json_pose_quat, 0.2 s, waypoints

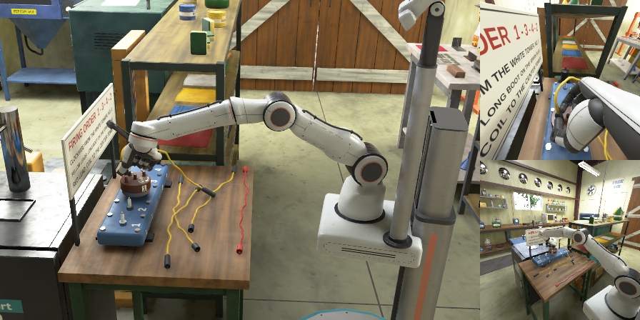R 874 92 167, 52 -3 -85, -7 -100 -1, 4, tips 25 48 155, 25 83 156, 9 64 89, -15 61 79, -31 60 72. Base. Camera 121 1640 1007, 20 -88 -43, -97 -23 2
{"arm": {"position": [0.874, 0.092, 0.167], "rotation": [0.005, 0.962, -0.034, 0.272], "gripper": 0.004, "thumb": [0.025, 0.048, 0.155], "index": [0.025, 0.083, 0.156], "middle": [0.009, 0.064, 0.089], "ring": [-0.015, 0.061, 0.079], "little": [-0.031, 0.060, 0.072]}, "base": [0.000, 0.000, 0.000]}

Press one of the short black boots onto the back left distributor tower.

{"arm": {"position": [0.873, 0.092, 0.165], "rotation": [0.039, 0.947, -0.087, 0.308], "gripper": 0.000, "thumb": [0.027, 0.066, 0.146], "index": [0.028, 0.068, 0.148], "middle": [0.009, 0.064, 0.088], "little": [-0.030, 0.059, 0.072]}}
